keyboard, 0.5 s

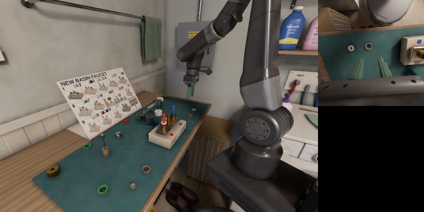R 179 296 781, -1 100 -1, -50 -1 -86, 35. Base. Camera 441, 0 42 91, 100 0 0

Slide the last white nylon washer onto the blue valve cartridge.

> d42 f66 w60
